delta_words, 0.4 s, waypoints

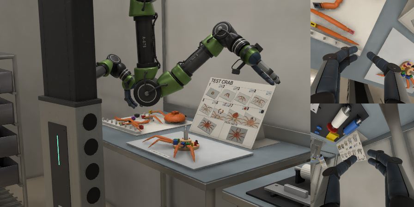R 404 207 1515, 71 71 -6, 2 6 100, 25, tips 0 -21 145, 12 20 147, -12 21 147. L -96 403 2161, 28 95 12, 83 -18 -52, 21, tips 0 19 146, 12 -19 146, -12 -19 147. Base. Camera 1436, 0 18 98, 100 2 0

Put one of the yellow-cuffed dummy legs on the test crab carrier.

R right 0t500500499i500500500m500500500 L left 32 down 9 away 54 tipnear 20 ccw 35 tipleft 7t500500500i500500500m500499500 B500500500
